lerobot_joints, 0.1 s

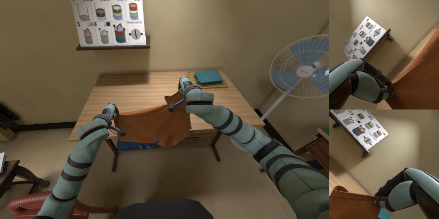R joints 45 34 -35 122 29 -102 86, 546 -121 1077, 57 0 -82, 82 0 57, 0, tips 14 33 105, 18 41 105, 4 40 106. L joints 18 19 -16 122 15 -79 52, 523 183 972, 51 0 -86, -86 0 -51, 0, tips 12 -32 105, 19 -43 106, 2 -42 106. Torso joints 287. Base. Head -5 42. Camera 118 -7 1415, 68 -7 -73, -9 -100 1
{"right_j1.pos": 45.2, "right_j2.pos": 33.9, "right_j3.pos": -34.6, "right_j4.pos": 122.2, "right_j5.pos": 29.2, "right_j6.pos": -102.3, "right_j7.pos": 86.3, "right_grip.pos": 0, "right_thumb_x.pos": 13.6, "right_thumb_y.pos": 32.5, "right_thumb_z.pos": 104.8, "right_index_x.pos": 18.3, "right_index_y.pos": 40.7, "right_index_z.pos": 105.0, "right_middle_x.pos": 3.8, "right_middle_y.pos": 39.6, "right_middle_z.pos": 106.2, "left_j1.pos": 17.7, "left_j2.pos": 19.0, "left_j3.pos": -16.0, "left_j4.pos": 121.9, "left_j5.pos": 14.6, "left_j6.pos": -78.6, "left_j7.pos": 52.2, "left_grip.pos": 0, "left_thumb_x.pos": 12.2, "left_thumb_y.pos": -31.5, "left_thumb_z.pos": 104.5, "left_index_x.pos": 19.0, "left_index_y.pos": -42.8, "left_index_z.pos": 105.6, "left_middle_x.pos": 2.3, "left_middle_y.pos": -41.5, "left_middle_z.pos": 105.6, "t1.pos": 286.6, "forward.pos": 0.0, "left.pos": 0.0, "turn_left.pos": 0.0, "pan.pos": -5.1, "tilt.pos": 42.0}

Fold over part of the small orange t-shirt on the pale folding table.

{"right_j1.pos": 46.2, "right_j2.pos": 34.3, "right_j3.pos": -35.6, "right_j4.pos": 117.7, "right_j5.pos": 27.1, "right_j6.pos": -96.9, "right_j7.pos": 85.2, "right_grip.pos": 0, "right_thumb_x.pos": 13.8, "right_thumb_y.pos": 45.1, "right_thumb_z.pos": 100.3, "right_index_x.pos": 17.3, "right_index_y.pos": 34.6, "right_index_z.pos": 102.5, "right_middle_x.pos": 4.1, "right_middle_y.pos": 34.2, "right_middle_z.pos": 103.5, "left_j1.pos": 19.2, "left_j2.pos": 19.2, "left_j3.pos": -16.1, "left_j4.pos": 118.2, "left_j5.pos": 14.0, "left_j6.pos": -76.1, "left_j7.pos": 52.0, "left_grip.pos": 0, "left_thumb_x.pos": 15.3, "left_thumb_y.pos": -52.7, "left_thumb_z.pos": 95.6, "left_index_x.pos": 15.8, "left_index_y.pos": -27.0, "left_index_z.pos": 98.3, "left_middle_x.pos": 3.9, "left_middle_y.pos": -33.9, "left_middle_z.pos": 101.3, "t1.pos": 286.6, "forward.pos": 0.1, "left.pos": 0.0, "turn_left.pos": 0.0, "pan.pos": -5.0, "tilt.pos": 42.0}
